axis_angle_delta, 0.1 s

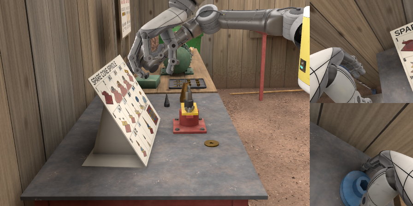R 826 -446 17, 0 0 -100, 98 -18 0, 99, tips 9 -7 134, 26 109 136, 7 109 135, -11 44 71. L 624 331 307, 0 0 -100, -94 -34 0, 54, tips 13 -16 134, 25 -86 136, 7 -86 135, -11 -44 72. Base. Camera 593 1168 474, 4 -96 -29, -100 -3 -3

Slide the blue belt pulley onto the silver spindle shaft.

right position: 0.0 0.0 0.0; gripper: 9.2; thumb: 0.1 0.4 0.0; index: 0.0 -0.4 0.0; middle: 0.0 -0.5 0.0; ring: 0.0 0.0 -0.1
left position: 0.0 0.0 0.0; gripper: 5.4; thumb: 0.0 0.0 0.0; middle: 0.0 0.0 0.0; ring: 0.0 0.0 -0.1
